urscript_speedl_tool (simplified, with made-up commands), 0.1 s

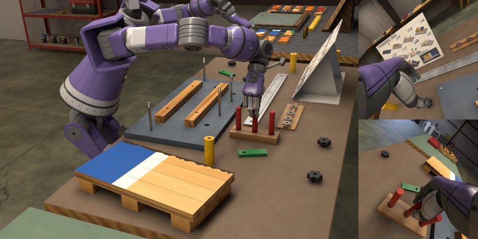R 236 616 1358, 0 100 0, -41 0 -91, 15, tips 15 31 125, 24 61 126, 6 61 126, -10 40 66. L 256 508 1879, 0 100 1, -98 0 17, 52, tips 15 -13 125, 21 -80 125, 4 -80 125, -13 -81 122. Base. Camera 716, -2 42 91, 100 5 0

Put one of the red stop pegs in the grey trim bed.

right: speedl(in_tool([0.000, 0.000, 0.000, 0.00, 0.00, 0.00]), a=5)
right: rq_move(255)
right: set_thumb([-0.004, -0.015, -0.003])
right: set_index([0.000, 0.000, 0.000])
right: set_middle([0.000, 0.012, -0.002])
right: set_ring([0.000, 0.000, 0.000])
left: speedl(in_tool([0.000, 0.000, 0.000, 0.00, 0.00, 0.00]), a=5)
left: rq_move(117)
left: set_thumb([0.000, 0.000, 0.000])
left: set_index([0.000, 0.000, 0.000])
left: set_middle([0.000, 0.000, 0.000])
left: set_ring([0.000, 0.000, 0.000])
set_base([0.000, 0.000, 0.00])
